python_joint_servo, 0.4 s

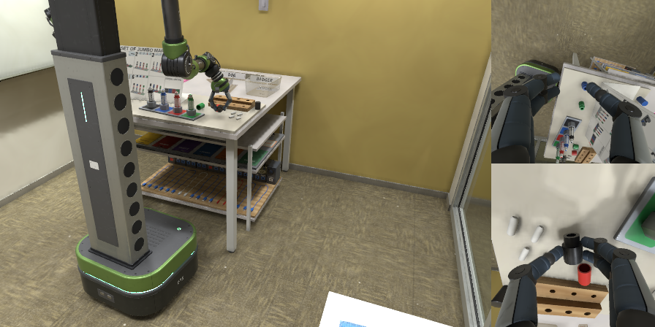R joints -14 0 86 -38 -78 -95, 478 -186 811, 2 4 -100, -42 91 3, 24, tips 0 -22 145, 12 20 147, -12 20 146. L joints 69 -1 120 31 -92 135, 275 567 1006, 0 0 -100, 97 26 0, 39, tips 0 29 146, 12 -27 147, -12 -27 147. Torso joints 731. Base. Camera -1124 -1146 1437, 80 40 -45, 46 -89 2
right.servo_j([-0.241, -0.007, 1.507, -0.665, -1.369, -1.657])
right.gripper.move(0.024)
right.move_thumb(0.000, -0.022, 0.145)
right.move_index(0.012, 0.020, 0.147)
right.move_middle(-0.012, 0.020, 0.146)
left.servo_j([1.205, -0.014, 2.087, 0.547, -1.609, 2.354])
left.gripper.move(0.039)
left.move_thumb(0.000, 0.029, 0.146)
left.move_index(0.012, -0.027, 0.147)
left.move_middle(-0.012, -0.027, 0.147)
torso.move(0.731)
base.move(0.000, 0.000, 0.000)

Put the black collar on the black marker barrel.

right.servo_j([-0.305, -0.041, 1.720, -0.381, -1.572, -1.169])
right.gripper.move(0.010)
right.move_thumb(0.000, -0.012, 0.142)
right.move_index(0.012, 0.011, 0.144)
right.move_middle(-0.012, 0.011, 0.144)
left.servo_j([1.206, -0.014, 2.088, 0.548, -1.609, 2.353])
left.gripper.move(0.040)
left.move_thumb(0.000, 0.028, 0.145)
left.move_index(0.012, -0.028, 0.147)
left.move_middle(-0.012, -0.028, 0.147)
